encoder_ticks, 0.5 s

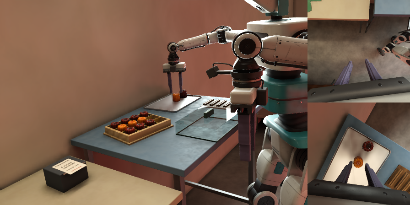R joints 103 81 -111 81 -87 82 -72, 415 -570 68, 0 0 -100, -95 32 0, 50. L joints 100 89 -87 104 -87 102 -15, 363 490 169, 0 0 -100, -51 -86 0, 50. Torso joints 385. Base. Camera 597 1148 508, -2 -96 -28, -99 5 -10
3219,2968,783,2965,1060,2980,1224,50,3184,3059,1053,3237,1060,3208,1877,50,385,0,0,2048

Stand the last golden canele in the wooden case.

3192,2959,775,2947,1068,2947,1218,43,3184,3059,1053,3237,1060,3208,1877,50,385,0,0,2048
